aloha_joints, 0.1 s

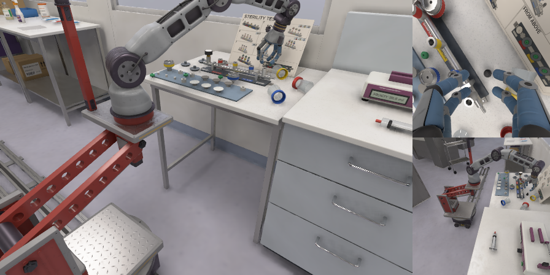R joints 26 54 50 13 86 4, 953 -259 959, -4 27 -96, 84 -51 -18, 42, tips 19 -29 147, 18 29 147, -18 29 147, -18 -29 147. Torso joints 354. Base. Camera -240 -769 1316, 67 50 -55, 60 -80 0
[0.459, 0.936, 0.881, 0.228, 1.492, 0.072, 0.34, 0.019, -0.029, 0.147, 0.018, 0.029, 0.147, -0.018, 0.029, 0.147, -0.018, -0.029, 0.147, 0.354, 0.000, 0.000, 0.000]

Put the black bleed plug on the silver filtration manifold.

[0.359, 0.857, 1.040, 0.028, 1.266, 0.272, 0.33, 0.019, -0.029, 0.147, 0.018, 0.029, 0.147, -0.018, 0.029, 0.147, -0.018, -0.029, 0.147, 0.354, 0.000, 0.000, 0.000]
